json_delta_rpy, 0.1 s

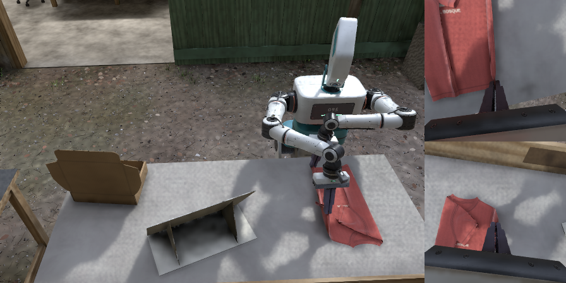R 638 -133 911, 29 3 -96, 1 -100 -2, 3. L 319 -103 848, 5 -14 -99, 0 -99 14, 4. Base. Camera 1473 -596 2045, -75 0 -66, 2 100 -2

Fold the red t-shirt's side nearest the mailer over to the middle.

{"right": {"position": {"x": -0.2, "y": 9.3, "z": 2.6}}, "left": {"position": {"x": -0.3, "y": 3.4, "z": 1.4}, "rotation": {"roll": -0.8, "pitch": -0.2, "yaw": -0.2}}}
